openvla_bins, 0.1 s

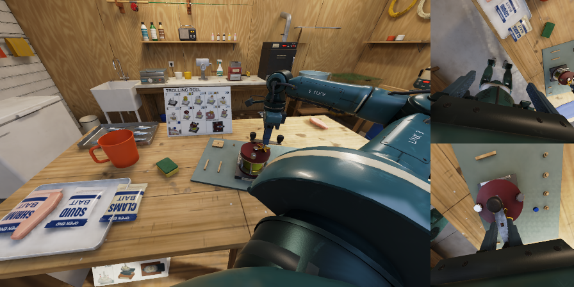R 196 -17 556, 0 83 56, 23 -55 80, 22. L -251 -82 84, 0 82 57, 68 -42 60, 110. Base. Head -47 35. Camera 493, 0 -82 -57

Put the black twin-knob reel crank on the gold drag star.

128 128 128 128 128 128 32 128 128 128 128 128 128 255 128 128 128 128 128
